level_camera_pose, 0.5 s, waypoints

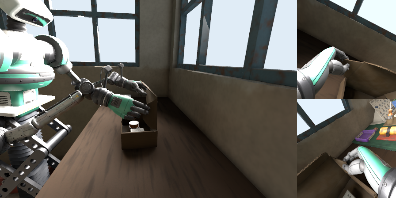R -10 186 542, 74 46 49, 56 -3 -83, 0, tips 16 42 123, 23 55 126, 6 54 124, -10 40 59, -21 40 54. L -13 185 818, 59 49 -64, -75 5 -66, 0, tips 15 -47 121, 22 -60 124, 7 -64 124, -10 -40 63, -21 -39 57. Base. Camera 360, 0 25 97, 100 -2 0
R497546385574546549556497417000t500500500i500500500m500500500r500500500l500500500 L497546454559549436425505434000t500500500i500500500m500500500r500500500l500500500 B500500500

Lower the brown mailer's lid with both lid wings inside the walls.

R494547387578546543550497413000t503523489i497484493m499491496r500501497l500501497 L499546456555549433421505439000t503483492i499508498m499509497r500500496l500499496
